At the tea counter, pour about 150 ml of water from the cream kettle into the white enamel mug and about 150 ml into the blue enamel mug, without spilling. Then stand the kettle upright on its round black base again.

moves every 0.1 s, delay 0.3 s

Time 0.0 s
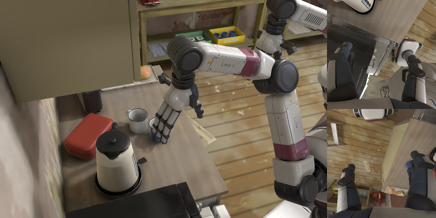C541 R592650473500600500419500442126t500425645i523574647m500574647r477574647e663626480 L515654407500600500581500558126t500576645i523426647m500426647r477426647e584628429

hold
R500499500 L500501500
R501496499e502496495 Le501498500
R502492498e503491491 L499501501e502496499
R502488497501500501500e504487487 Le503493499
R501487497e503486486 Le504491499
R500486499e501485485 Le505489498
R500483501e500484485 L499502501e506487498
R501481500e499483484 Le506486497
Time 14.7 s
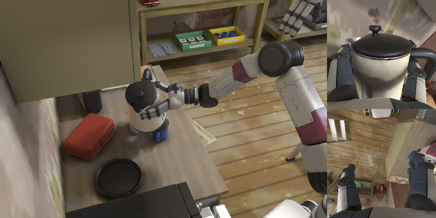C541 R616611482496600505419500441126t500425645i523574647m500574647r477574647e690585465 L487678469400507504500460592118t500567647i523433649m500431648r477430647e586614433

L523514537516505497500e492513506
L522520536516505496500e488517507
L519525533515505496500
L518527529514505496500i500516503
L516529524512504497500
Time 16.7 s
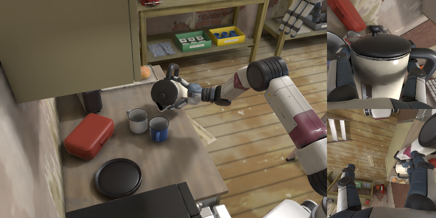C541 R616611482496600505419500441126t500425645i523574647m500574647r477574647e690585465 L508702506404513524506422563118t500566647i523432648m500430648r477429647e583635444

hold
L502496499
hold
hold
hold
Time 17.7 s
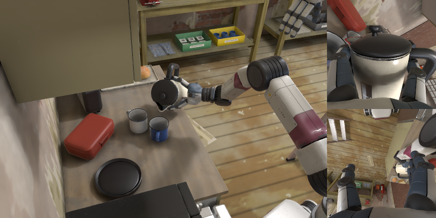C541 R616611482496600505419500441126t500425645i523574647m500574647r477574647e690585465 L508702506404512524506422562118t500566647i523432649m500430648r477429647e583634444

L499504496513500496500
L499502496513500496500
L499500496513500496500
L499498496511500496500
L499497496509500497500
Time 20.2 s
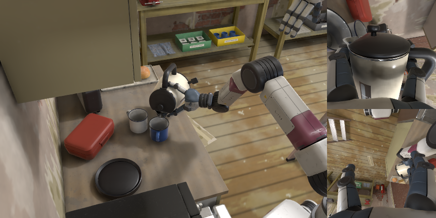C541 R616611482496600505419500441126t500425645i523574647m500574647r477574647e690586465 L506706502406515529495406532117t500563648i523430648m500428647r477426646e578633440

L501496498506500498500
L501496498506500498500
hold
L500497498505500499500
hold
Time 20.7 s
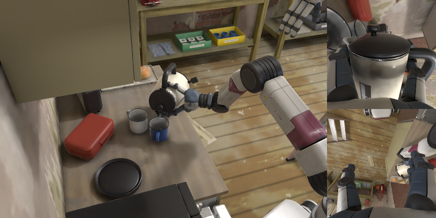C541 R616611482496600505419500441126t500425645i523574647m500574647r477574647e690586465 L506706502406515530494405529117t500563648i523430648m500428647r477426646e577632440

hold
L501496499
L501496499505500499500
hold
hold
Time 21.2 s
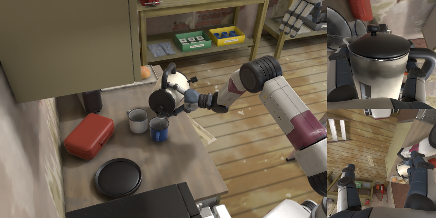C541 R616611482496600505419500441126t500425645i523574647m500574647r477574647e690586465 L506706501406516530493404527117t500563648i523430648m500428647r477426646e577632439

hold
hold
L501496499
L501496499505500499500
hold
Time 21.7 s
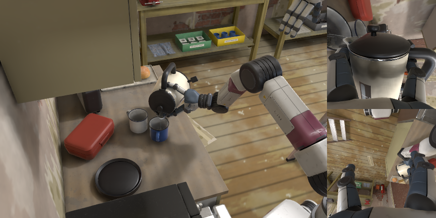C541 R616611482496600505419500441126t500425645i523574647m500574647r477574647e690586465 L506706501406515530493404526117t500563648i523430648m500428647r477426646e577632439

hold
L501497499504500499500
hold
hold
L501496500504500499500
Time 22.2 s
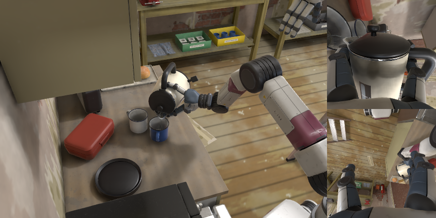C541 R616611482496600505419500441126t500425645i523574647m500574647r477574647e690586465 L506705501406515531492404525117t500563648i523430648m500428647r477426646e576632439

hold
L501496499505500499500
hold
hold
hold
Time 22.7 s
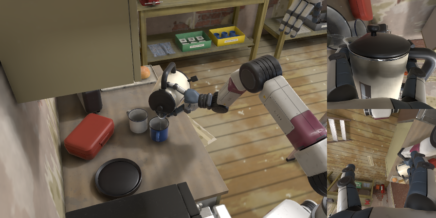C541 R616611482496600505419500441126t500425645i523574647m500574647r477574647e690586465 L506705501406516531492403525117t500563648i523430648m500428647r477426646e576631439

L500497499
hold
L501497499505500499500
L501497499
L501496498505500499500
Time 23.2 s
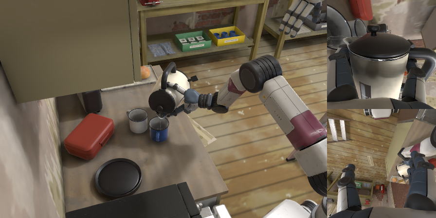C541 R616611482496600505419500441126t500425645i523574647m500574647r477574647e690586465 L505705501406516531492403524117t500563648i523430648m500428647r477426646e576631439

hold
L500496499505500499500
L501497499
L501497499
L501497499504500499500
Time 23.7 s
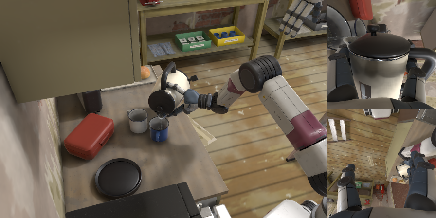C541 R616611482496600505419500441126t500425645i523574647m500574647r477574647e690586465 L505705500406515531492403522117t500563648i523430648m500428647r477426646e576631438

hold
hold
L501497499504500499500
hold
L501496499505499499500
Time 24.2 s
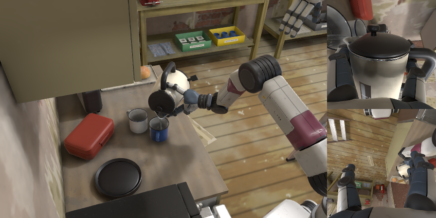C541 R616611482496600505419500441126t500425645i523574647m500574647r477574647e690586465 L505705500406515531491403521117t500563648i523430648m500428647r477426646e575631438

hold
L501497499504500499500
hold
L500497499504500499500
hold
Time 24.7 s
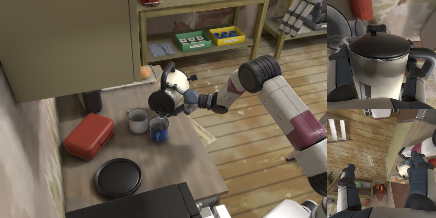C541 R616611482496600505419500441126t500425645i523574647m500574647r477574647e690586465 L505705500406515531491402519117t500563648i523430648m500428647r477426646e575631438

hold
L501497500504500499500
hold
L501496499
L501496498505500499500
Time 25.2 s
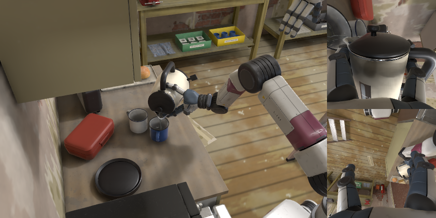C541 R616611482496600505419500441126t500425645i523574647m500574647r477574647e690586465 L505705499406516531490402519117t500563648i523430648m500428647r477426646e575631438

hold
L501497499505500499500
hold
hold
hold
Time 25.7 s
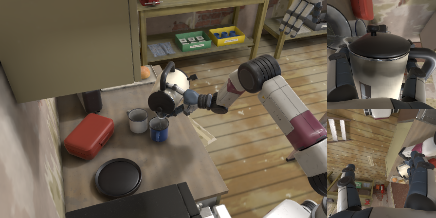C541 R616611482496600505419500441126t500425645i523574647m500574647r477574647e690586465 L505704499406516531490402518117t500563648i523430648m500428647r477426646e575630437

hold
hold
hold
hold
L501496499504500499500
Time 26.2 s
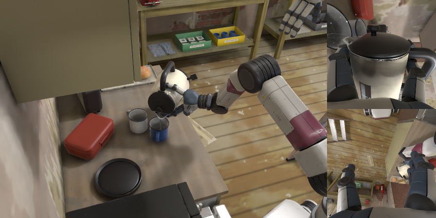C541 R616611482496600505419500441126t500425645i523574647m500574647r477574647e690586465 L505705499406516531489402517117t500563648i523430648m500428647r477426646e574630437

hold
L501497500
L501499501501500500500
L502499503498500501500
L503500505495500502500
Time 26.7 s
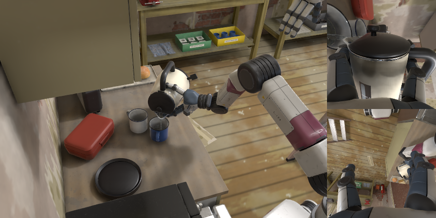C541 R616611482496600505419500441126t500425645i523574647m500574647r477574647e690586465 L505704499406516532489402516117t500563648i523430648m500428647r477426646e574630437

L504501507493500503500
L504502508491500504500
L504500509490500504500
L504500509489500504500
L504499508489500505500
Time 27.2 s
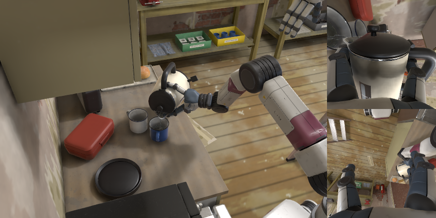C541 R617611482496600505419500441126t500425645i523574647m500574647r477574647e690586465 L506706501406516530492404527117t500563648i523430648m500428647r477426646e576632439

L504496507489500505500
L503492507490500504500
L503490505492500503500
L502490504494500503500
L502492503496500502500
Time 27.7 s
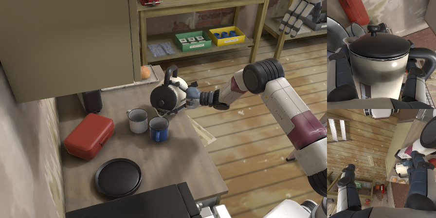C541 R616611482496600505419500441126t500425645i523574647m500574647r477574647e690586465 L507707506404514526501414551117t500563648i523430648m500428647r477426646e581636443

L502494502499500501500
hold
hold
hold
L500495500
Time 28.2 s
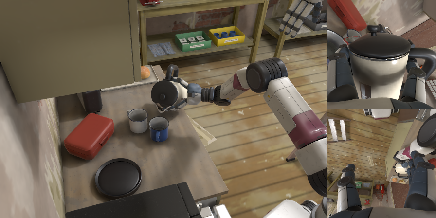C541 R616611482496600505419500441126t500425645i523574647m500574647r477574647e690586465 L508704508404513524505423564117t500563648i523430648m500428647r477427646e583636444

L499493500502501500500
L494490502502502500500
L488488505503504499500
L480488510503507499500
L474492513503509500500
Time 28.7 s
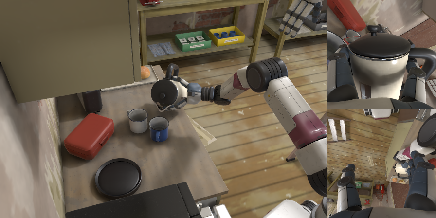C541 R616611482496600505419500441126t500425645i523574647m500574647r477574647e690586465 L508703508404513524506424564117t500563648i523430648m500428647r477427646e583636444

L471496513503510500500e485507495
L472497513503510499500
L478499510503508499500
L484499507503506499500
L491500504
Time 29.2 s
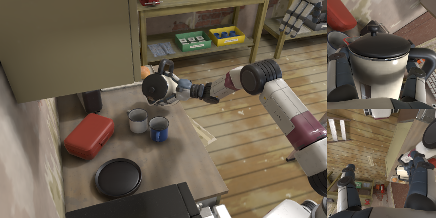C541 R616611482496600505419500441126t500425645i523574647m500574647r477574647e690586465 L497700514408512536514424563117t500563648i523430648m500428647r477427646e578637442

L497498502503502499500
hold
L501497500
hold
hold
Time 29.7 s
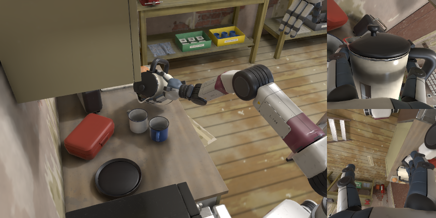C541 R616611482496600505419500441126t500425645i523574647m500574647r477574647e690586465 L489701518411513544520424562117t500563648i523430648m500428647r477427646e573641440

hold
L501498499504500498500
L501499498505500498500
L500501498506500497500
L499503498508500496500
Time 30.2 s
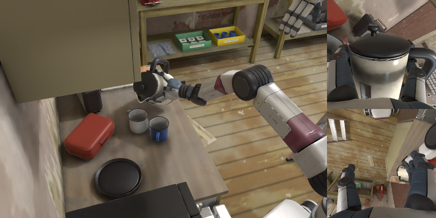C541 R616611482496600505419500441126t500425645i523574647m500574647r477574647e690586465 L489701518412513545520424562117t500563648i523430648m500428647r477427646e572641440

L498504498509500494500
L498505497510500494500
L498505496512500494500
L498505495513500493500
L497501496513500493500
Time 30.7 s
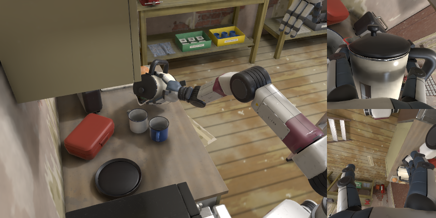C541 R616611482496600505419500441126t500425645i523574647m500574647r477574647e690586465 L488703517412514546516419556117t500563648i523430648m500428647r477427646e570642439

L496499495512500493500
L497497495512500493500
L497496494512500493500
L498494496511500493500
L498495496510500494500
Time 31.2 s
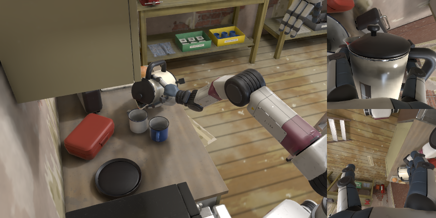C541 R616611482496600505419500441126t500425645i523574647m500574647r477574647e690586465 L486706515413514548508409541117t500563648i523430648m500428647r477427646e566643437

L498495497509500495500
L499496497508500496500
L499495497506500497500
L500496497505500497500
L500496498505500497500
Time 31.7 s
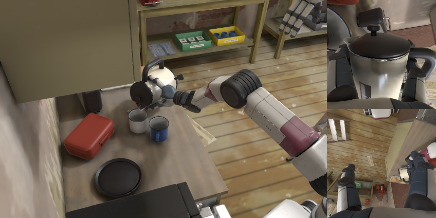C541 R616611482496600505419500441126t500425645i523574647m500574647r477574647e690586465 L485705513415515550499404528117t500563648i523430648m500428647r477426646e562642433

L500496498505500498500
L500496498505500498500
L500496498505500498500
L500496499505500497500e501499502
L501496499505500497500e501498501
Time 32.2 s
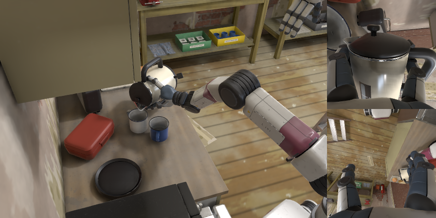C541 R616611482496600505419500441126t500425645i523574647m500574647r477574647e690586465 L484705512415515551497403523117t500563648i523430648m500428647r477426646e560641431

Re499500500 L501496498505500498500e499499498
L500496497505499498500e496498495
L499496498505500497500e496498496
L500496498505500497500e496498496
Re500501502 L501496498505500498500e497500497
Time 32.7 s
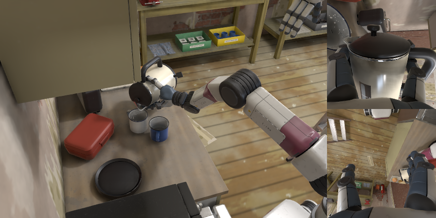C541 R617611482496600505419500441126t500425645i523574647m500574647r477574647e690586465 L484704512415515551495402520117t500563648i523430648m500428647r477426646e561640431

L501496498505500498500e497498496
Le497498496
L500495499504500498500
L501497498504500498500
hold
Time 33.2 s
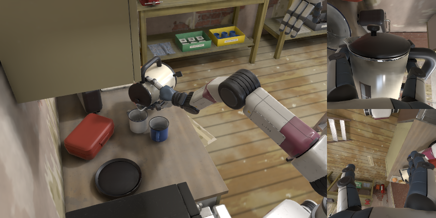C541 R617611482496600505419500441126t500425645i523574647m500574647r477574647e690586466 L483704511416515552493402517117t500563648i523430648m500428647r477426646e560640430

L500497500504500498500
hold
L501496499
L501496498
L500497498504500498500
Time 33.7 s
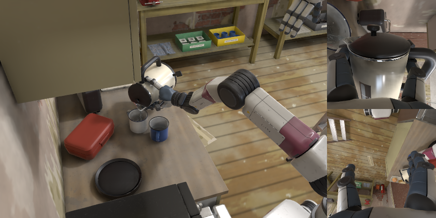C541 R616611482496600505419500441126t500425645i523574647m500574647r477574647e690586466 L483704510416515552492402515117t500563648i523430648m500428647r477426646e559639430

hold
hold
L501496500504500499500
L501496499
L501497499504500498500
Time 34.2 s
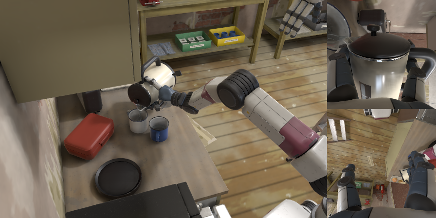C541 R616611482496600505419500441126t500425645i523574647m500574647r477574647e690586466 L483704510416515552491401514117t500563648i523430648m500428647r477426646e559639429

L501497499
hold
L501497499
L500497499504500498500
L500497499
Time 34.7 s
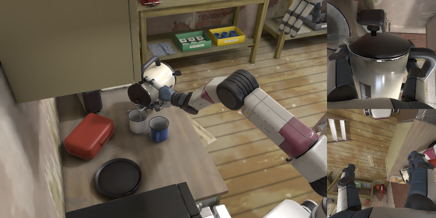C541 R616611482496600505419500441126t500425645i523574647m500574647r477574647e690586466 L482703510416515552491401513117t500563648i523430648m500428647r477426646e558639429

hold
hold
hold
L501497499
L501497498504500498500
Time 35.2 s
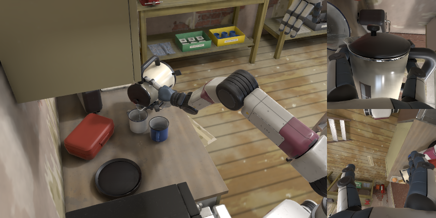C541 R616611482496600505419500441126t500425645i523574647m500574647r477574647e690586466 L482703510416515552490401512117t500563648i523430648m500428647r477426646e558639428

L500496498
L500496499504500498500
L500497499504500498500
hold
L500497498504500498500
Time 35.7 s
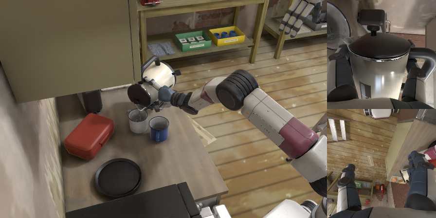C541 R616611482496600505419500441126t500425645i523574647m500574647r477574647e690586466 L482703509416515553489401511117t500563648i523430648m500428647r477426646e558639428

hold
hold
hold
hold
L501497499504500499500
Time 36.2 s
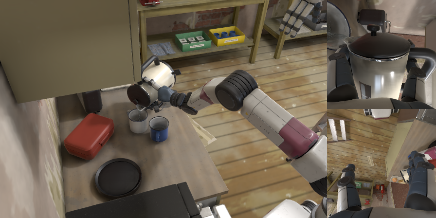C541 R616611482496600505419500441126t500425645i523574647m500574647r477574647e690586466 L482703509416515553488401509117t500563648i523430648m500428647r477426646e557638427

L501497498504500498500
L500497499504500498500
hold
L501497500
hold
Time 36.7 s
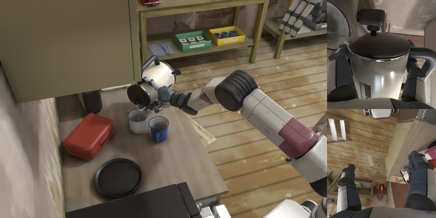C541 R616611482496600505419500441126t500425645i523574647m500574647r477574647e690586466 L482703509417515553488401508117t500563648i523430648m500428647r477426646e557638427

L502498501500500500500
L504499503497500502500
L505501506494500504500
L506502508491500506500
L507504510489500507500
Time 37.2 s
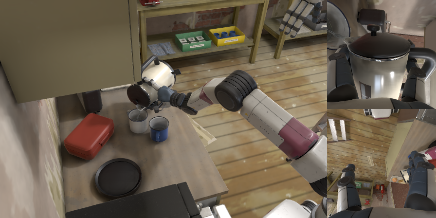C541 R616611482496600505419500441126t500425645i523574647m500574647r477574647e690586466 L482703509416515553488401509117t500563648i523430648m500428647r477426646e557639427

L508504511488499508500
L508504511487499509500
L507502510486500509500
L506497508487500508500
L506493507488500508500
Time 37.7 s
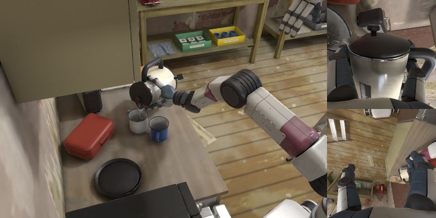C541 R616611482496600505419500441126t500425645i523574647m500574647r477574647e690586466 L485706513414515550501405530117t500563648i523430648m500428647r477426646e563642434

L506490507490500507500
L504489505492500505500
L503490503496500503500
L502493502498500502500
hold
